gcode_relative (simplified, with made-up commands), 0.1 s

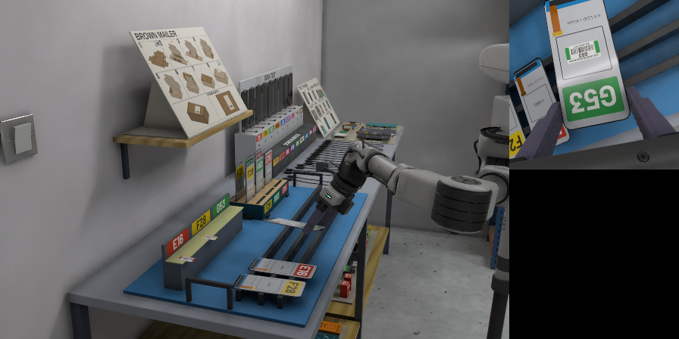R 665 -107 105, 50 -13 -86, -57 -79 -22, 71. Camera 894 1137 632, -6 -96 -28, -100 6 -1

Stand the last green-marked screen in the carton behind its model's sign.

G91 G1 X-1.1 Y-14.8 Z10.6 A5.2 B-1.8 C-5.5 S67.7
